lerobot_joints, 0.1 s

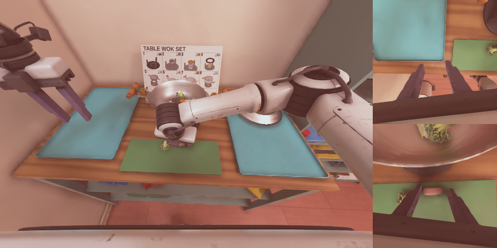R joints 89 5 -103 100 -111 83 -69, 431 24 26, 30 -7 -95, -21 -98 0, 65. L joints 111 67 -94 108 -77 102 -131, 412 341 212, 0 0 -100, 13 -99 0, 53. Torso joints 379. Base. Head 0 50. Camera 147 0 493, 64 0 -77, 0 -100 0
{"right_j1.pos": 88.6, "right_j2.pos": 5.4, "right_j3.pos": -103.3, "right_j4.pos": 100.3, "right_j5.pos": -111.2, "right_j6.pos": 83.3, "right_j7.pos": -69.2, "right_grip.pos": 51, "left_j1.pos": 111.2, "left_j2.pos": 67.3, "left_j3.pos": -93.8, "left_j4.pos": 107.5, "left_j5.pos": -77.5, "left_j6.pos": 102.4, "left_j7.pos": -131.3, "left_grip.pos": 41, "t1.pos": 378.6, "forward.pos": 0.0, "left.pos": 0.0, "turn_left.pos": 0.0, "pan.pos": 0.0, "tilt.pos": 50.0}

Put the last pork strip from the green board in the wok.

{"right_j1.pos": 88.3, "right_j2.pos": 5.4, "right_j3.pos": -103.6, "right_j4.pos": 99.9, "right_j5.pos": -111.6, "right_j6.pos": 82.8, "right_j7.pos": -69.4, "right_grip.pos": 51, "left_j1.pos": 111.1, "left_j2.pos": 67.2, "left_j3.pos": -93.8, "left_j4.pos": 107.4, "left_j5.pos": -77.5, "left_j6.pos": 102.4, "left_j7.pos": -131.3, "left_grip.pos": 41, "t1.pos": 378.5, "forward.pos": 0.0, "left.pos": 0.0, "turn_left.pos": 0.0, "pan.pos": 0.0, "tilt.pos": 50.0}
